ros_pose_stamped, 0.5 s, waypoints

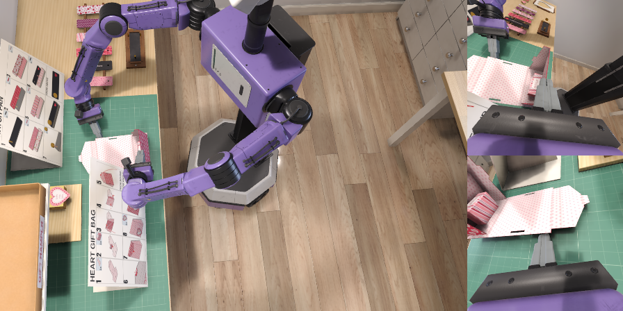R 560 -256 22, 16 71 -69, 93 -35 -14, 0. L 489 -42 149, -52 -70 -49, -84 51 16, 0. Base. Camera 674 524 1638, -29 -23 -93, -78 62 9
right_pose: {position: {x: 0.5596, y: -0.2564, z: 0.0221}, orientation: {x: -0.770, y: -0.501, z: -0.281, w: 0.276}}
right_gripper: {position: 0.0000}
left_pose: {position: {x: 0.4892, y: -0.0419, z: 0.1494}, orientation: {x: 0.457, y: -0.733, z: 0.186, w: 0.469}}
left_gripper: {position: 0.0002}
base: {forward: 0.0000, left: 0.0000, turn_left: 0.000}

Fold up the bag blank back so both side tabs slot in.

right_pose: {position: {x: 0.5544, y: -0.2465, z: 0.0409}, orientation: {x: -0.771, y: -0.501, z: -0.281, w: 0.275}}
right_gripper: {position: 0.0003}
left_pose: {position: {x: 0.4753, y: -0.0675, z: 0.1456}, orientation: {x: 0.487, y: -0.767, z: 0.144, w: 0.392}}
left_gripper: {position: 0.0000}
